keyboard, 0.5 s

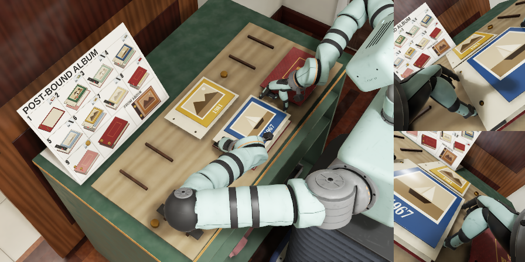R 167 1181 905, -15 97 -20, -79 0 61, 54, tips 11 -4 103, 13 89 104, 6 36 62. L 30 1181 727, 14 97 18, 79 1 -61, 49, tips 14 5 103, 13 -77 107, 6 -37 62. Base. Camera 1226, -5 82 57, 100 6 0

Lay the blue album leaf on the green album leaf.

R> d2 f4 x1 index 1 -1 0 L> d3 f4 x2
